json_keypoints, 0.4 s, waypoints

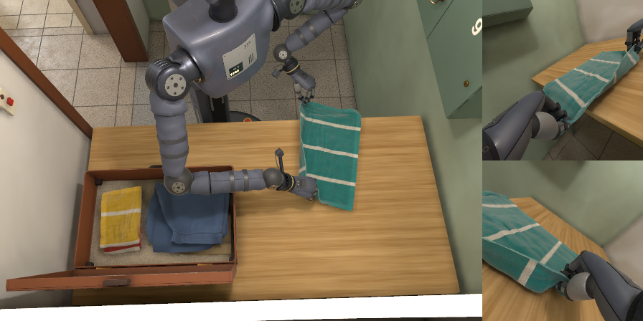R 499 0 32, 11 19 -98, 68 70 21, 0, tips 16 43 124, 21 53 126, 4 49 126, -13 47 122, -27 49 109. L 217 248 32, 31 -20 -93, -89 -41 -21, 0, tips 15 -43 124, 22 -52 126, 3 -49 126, -13 -47 121, -28 -49 109. Base. Camera 662 -431 1402, -28 21 -94, 65 76 -2
{"right": {"points": [486.1, -22.6, 149.0, 492.2, -7.1, 29.7, 505.9, 6.8, 33.9], "thumb": [15.7, 42.5, 124.2], "index": [21.2, 53.2, 126.4], "middle": [3.6, 48.9, 126.3], "ring": [-12.7, 47.1, 121.8], "little": [-27.3, 49.0, 108.7]}, "left": {"points": [179.7, 271.7, 143.1, 208.1, 244.0, 29.5, 225.9, 252.2, 33.7], "thumb": [15.3, -42.6, 124.4], "index": [21.6, -52.4, 125.9], "middle": [2.6, -49.1, 125.9], "ring": [-12.7, -47.0, 121.5], "little": [-27.7, -48.8, 109.3]}, "base": [0.0, 0.0, 0.000]}

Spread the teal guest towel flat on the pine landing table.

{"right": {"points": [478.1, -28.9, 149.0, 484.2, -13.5, 29.7, 497.9, 0.5, 33.9], "thumb": [21.7, 85.4, 96.5], "index": [18.1, 26.4, 112.3], "middle": [5.6, 33.7, 117.7], "little": [-27.1, 48.9, 108.7]}, "left": {"points": [178.6, 273.3, 143.3, 206.1, 245.2, 29.4, 224.8, 253.6, 33.8], "thumb": [22.1, -86.5, 95.8], "index": [18.5, -26.7, 112.0], "middle": [5.7, -35.1, 117.2], "ring": [-12.6, -46.9, 121.5], "little": [-28.0, -48.8, 109.2]}, "base": [0.0, 0.0, 0.001]}
